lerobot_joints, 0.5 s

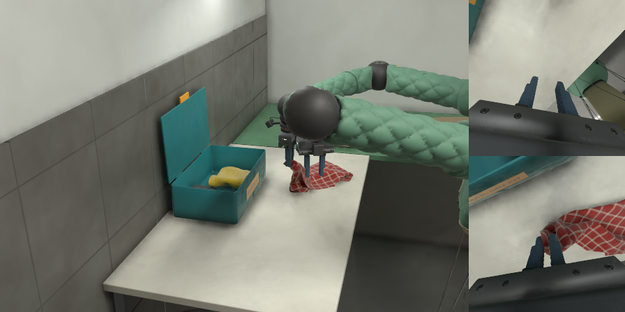R joints 92 31 -93 103 -89 87 -112, 756 -24 125, 0 0 -100, 6 -100 0, 12. L joints 118 44 -117 126 102 -71 20, 609 128 172, 1 -4 -100, -83 -56 2, 34. Torso joints 598. Base. Camera 92 1622 855, 44 -82 -37, -88 -47 -3
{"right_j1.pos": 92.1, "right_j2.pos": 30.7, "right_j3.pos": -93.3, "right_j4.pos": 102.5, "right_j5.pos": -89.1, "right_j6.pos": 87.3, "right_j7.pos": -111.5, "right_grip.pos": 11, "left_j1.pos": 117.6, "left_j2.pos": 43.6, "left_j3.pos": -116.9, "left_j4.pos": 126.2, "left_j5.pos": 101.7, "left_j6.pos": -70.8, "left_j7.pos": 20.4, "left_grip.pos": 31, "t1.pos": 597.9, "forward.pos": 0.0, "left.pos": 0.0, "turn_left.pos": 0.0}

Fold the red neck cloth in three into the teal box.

{"right_j1.pos": 87.1, "right_j2.pos": 26.3, "right_j3.pos": -95.8, "right_j4.pos": 99.4, "right_j5.pos": -94.3, "right_j6.pos": 83.2, "right_j7.pos": -106.8, "right_grip.pos": 6, "left_j1.pos": 118.5, "left_j2.pos": 42.0, "left_j3.pos": -118.0, "left_j4.pos": 130.8, "left_j5.pos": 100.6, "left_j6.pos": -70.3, "left_j7.pos": 36.0, "left_grip.pos": 31, "t1.pos": 598.6, "forward.pos": 0.0, "left.pos": 0.0, "turn_left.pos": 0.0}
